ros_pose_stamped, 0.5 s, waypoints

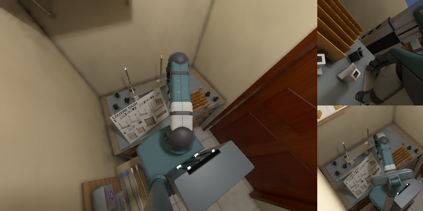R 451 -227 901, 4 21 -98, -97 24 1, 52, tips 15 13 124, 24 80 125, 6 81 126. Base. Camera -1 140 1695, 45 -25 -86, -49 -87 0
pose: {position: {x: 0.4513, y: -0.2271, z: 0.9012}, orientation: {x: -0.611, y: 0.784, z: 0.069, w: 0.082}}
gripper: {position: 0.0521}
thumb: {thumb_x: 0.0151, thumb_y: 0.0132, thumb_z: 0.1244}
index: {index_x: 0.0240, index_y: 0.0800, index_z: 0.1253}
middle: {middle_x: 0.0061, middle_y: 0.0806, middle_z: 0.1256}
base: {forward: 0.0000, left: 0.0000, turn_left: 0.000}

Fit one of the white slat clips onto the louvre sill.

pose: {position: {x: 0.4166, y: -0.2295, z: 0.8490}, orientation: {x: -0.598, y: 0.794, z: 0.065, w: 0.087}}
gripper: {position: 0.0526}
thumb: {thumb_x: 0.0149, thumb_y: 0.0130, thumb_z: 0.1244}
index: {index_x: 0.0240, index_y: 0.0802, index_z: 0.1253}
middle: {middle_x: 0.0061, middle_y: 0.0814, middle_z: 0.1256}
